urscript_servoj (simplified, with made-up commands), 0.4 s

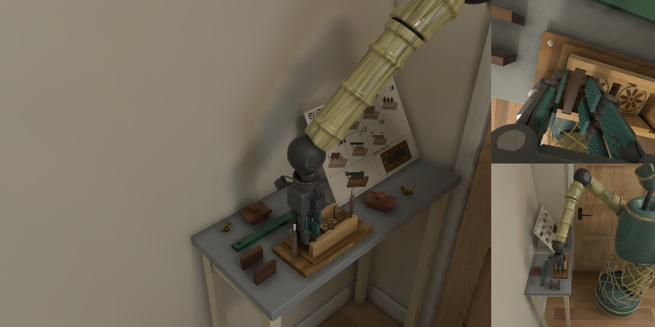R joints 133 -3 30 102 -33 -41 65, 698 51 80, -1 -2 -100, -27 -96 2, 27. Torso joints 643. Camera 301 778 805, 53 -66 -53, -80 -59 -6
servoj([2.3263, -0.0452, 0.5256, 1.7783, -0.5779, -0.7087, 1.1428])
rq_move(193)
set_torso([0.643])

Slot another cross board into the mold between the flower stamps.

servoj([2.3942, 0.0105, 0.6039, 1.7515, -0.5796, -0.8439, 1.0299])
